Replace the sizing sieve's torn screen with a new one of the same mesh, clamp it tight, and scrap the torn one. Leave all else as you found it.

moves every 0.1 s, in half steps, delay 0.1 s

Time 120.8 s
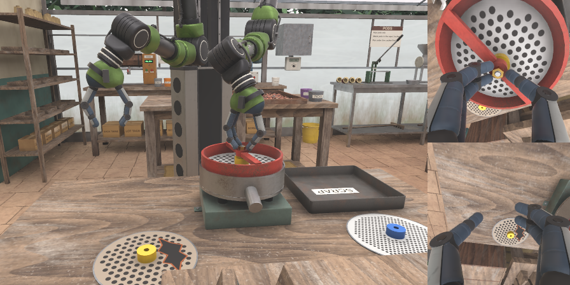C515 R430535451500600500593500536050t500466646i512533647m488533647e479488537 L519551452492600503592508461019t500519645i512484646m488483647e539474535

L501496506501356498500t500501500i500498500
L501496506500354500500
L501496506500354500500i500499500
L501498506500354500500
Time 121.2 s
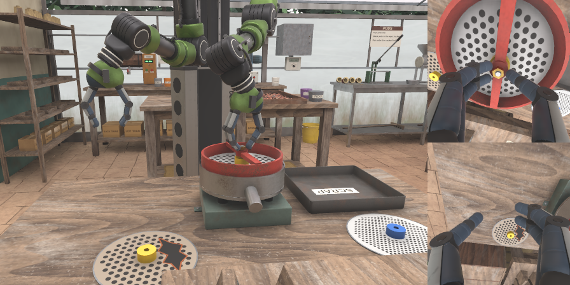C515 R430535451500600500593500536050t500466646i512533647m488533647e479488537 L518551452493600496590508544021t500520645i512482646m488481647e535464522

L500498507501356498500
L498496506500356500500
L498496506500356500500
L499498504501354503500
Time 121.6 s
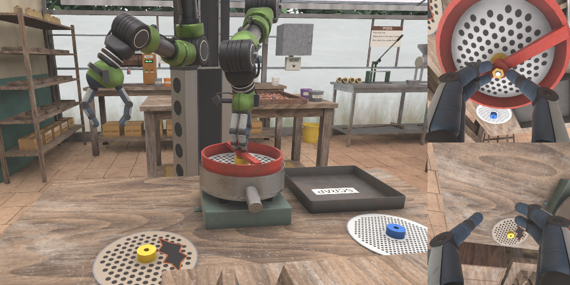C515 R430535451500600500593500536050t500466646i512533647m488533647e479488537 L518551452499600492525508596022t500520645i512482646m488481647e537456514

L498498503501354503500
L498498503501354503500
L498498503500356500500
L499498502500356500500
